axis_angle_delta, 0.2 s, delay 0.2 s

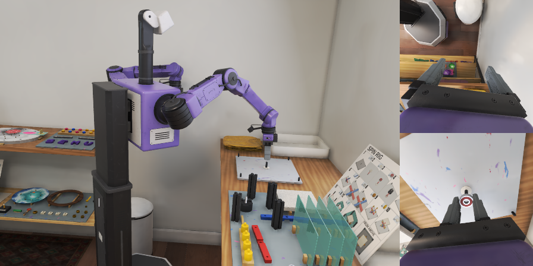R 622 -192 77, 5 -5 -100, 70 72 0, 30. L 388 352 232, 0 0 -100, 71 71 0, 94. Base. Camera -562 -1345 666, 53 80 -29, 84 -54 5

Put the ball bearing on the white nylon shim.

right position: 0.0 -0.1 -2.0; rotation: -0.41 -0.61 -0.68 0.7; gripper: 2.0
left position: 0.0 0.0 0.0
base: 0.0 0.0 0.0
